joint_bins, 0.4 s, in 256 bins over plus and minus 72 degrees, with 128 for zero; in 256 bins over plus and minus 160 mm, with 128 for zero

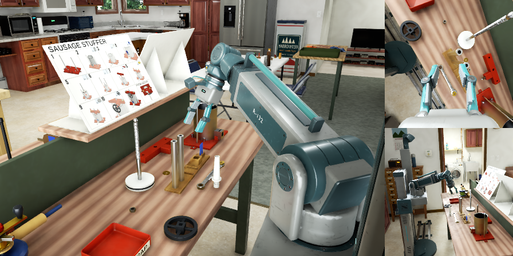R joints 45 108 10 4 26 -103 75, 447 -257 246, 34 27 -90, 89 -41 21, 46. Torso joints 637. Base. Camera 49 592 603, 40 -84 -37, -90 -43 0

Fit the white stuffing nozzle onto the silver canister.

150 110 134 134 147 124 121 121 128 128 128 128
